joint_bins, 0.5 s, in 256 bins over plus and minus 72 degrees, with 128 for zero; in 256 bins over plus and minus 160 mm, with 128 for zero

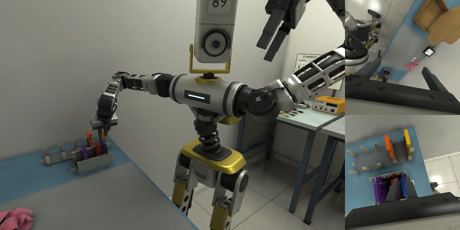R joints 76 84 -87 132 -114 107 148, 285 -417 138, -9 -47 -88, -98 20 0, 18. L joints 32 135 23 104 -23 101 -48, 214 266 547, 31 -23 -92, 94 19 27, 110. Torso joints 468. Base. Camera 720 447 561, -69 -64 -33, -69 73 1

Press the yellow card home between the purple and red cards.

135 163 119 125 119 109 94 87 128 128 128 128 128 128 128 255 128 128 128 128
